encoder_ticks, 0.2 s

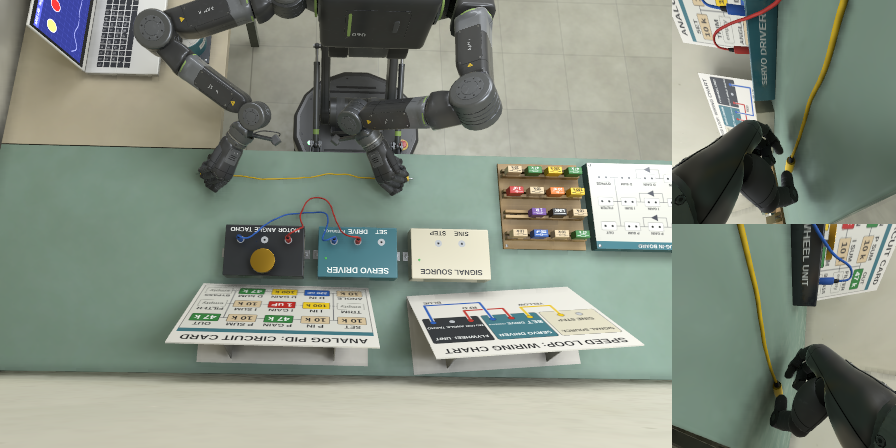R joints 79 75 -90 129 15 -95 44, 440 -441 834, 1 -77 -64, 100 -1 3, 15, tips 17 26 107, 17 68 108, 6 43 74, -10 40 66, -21 39 60. L joints 112 -1 -121 109 66 -110 92, 440 87 834, 3 76 -65, -100 1 -4, 14, tips 17 -26 107, 17 -68 108, 6 -43 74, -10 -40 66, -22 -39 60. Torso joints 195. Base. Camera 899 -122 2066, -26 2 -97, -1 100 3
2948,2897,1021,3521,2218,971,2546,15,17,26,107,17,68,108,6,43,74,-10,40,66,-21,39,60,3325,2035,668,3285,2795,797,3090,14,17,-26,107,17,-68,108,6,-43,74,-10,-40,66,-22,-39,60,195,0,0,2048

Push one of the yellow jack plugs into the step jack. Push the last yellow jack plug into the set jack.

2939,2892,1005,3513,2201,979,2562,8,18,30,107,18,63,108,6,44,75,-10,41,65,-21,39,59,3304,2034,662,3278,2778,795,3096,8,18,-30,107,18,-63,108,6,-43,74,-10,-41,66,-21,-39,60,195,0,0,2048
